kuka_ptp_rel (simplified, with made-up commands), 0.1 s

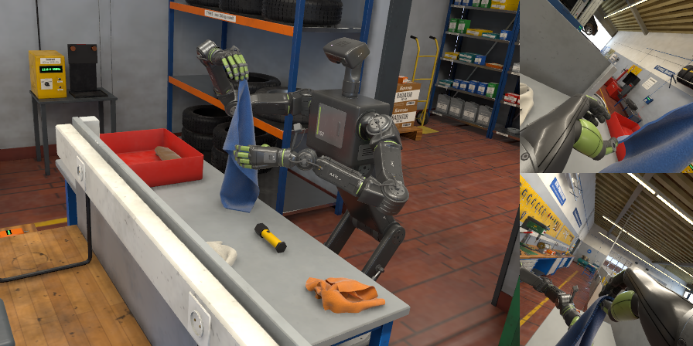R joints 84 23 -27 72 120 -82 -27, 481 -53 1341, -12 71 -70, 6 71 70, 0, tips 16 44 123, 23 57 125, 5 55 125, -12 51 122, -28 53 109. L joints 47 50 -46 115 59 -22 93, 525 62 1128, 10 -99 -13, -99 -9 -4, 37, tips 15 -22 124, 21 -74 125, 4 -75 125, -13 -74 122, -28 -76 109. Torso joints 430. Base. Camera 1400 1464 1670, -52 -77 -36, -84 53 8

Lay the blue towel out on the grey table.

L: PTP_REL {A1 0.01, A2 -1.38, A3 -0.01, A4 -0.28, A5 -1.04, A6 -0.89, A7 0.67}
L: GRIP(35.3)
L: SET_thumb({thumb_x 0.1, thumb_y 5.3, thumb_z -0.1})
L: SET_index({index_x 0.0, index_y -1.3, index_z 0.0})
L: SET_middle({middle_x -1.0, middle_y -1.9, middle_z 0.0})
